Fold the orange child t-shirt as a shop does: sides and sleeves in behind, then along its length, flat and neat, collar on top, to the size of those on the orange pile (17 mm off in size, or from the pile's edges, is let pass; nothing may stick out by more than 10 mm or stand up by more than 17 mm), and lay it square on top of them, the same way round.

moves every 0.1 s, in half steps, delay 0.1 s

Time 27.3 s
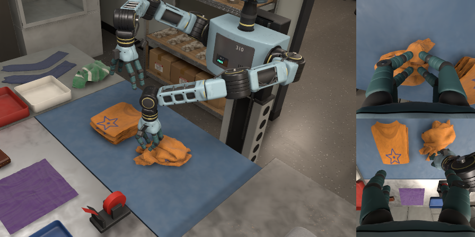C537 R463662518500600500571500429112t519434631i519566631m481566631r481434631e476619593 L486725498500600500408500539012t519514631i519487631m481487630r481512631e560649495

L496504500499520503500t500503500i500496500m500496500r500504500
L496502500498522501500t500507500i500492500m500492500r500508500
L496502500498522501500t500503500i500496500m500496500r500504500
L496502500500522500500t500506500i500493500m500492500r500508500
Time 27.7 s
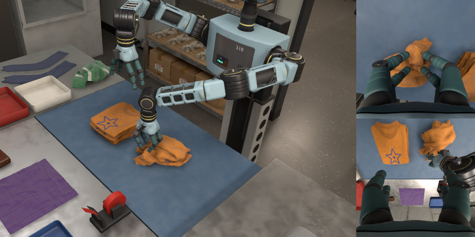C537 R463662518500600500571500429112t519434631i519566631m481566631r481434631e476619593 L484726498500600500413500550025t519521631i519480631m481481631r481519631e559650496

L496504500500520500500t500502500i500497500m500496500r500504500
L496504500500520500500t500506500i500493500m500492500r500508500
L494504502500520500500t500503500i500497500m500497500r500503500
L494502502500522500500t500507500i500493500m500493500r500508500
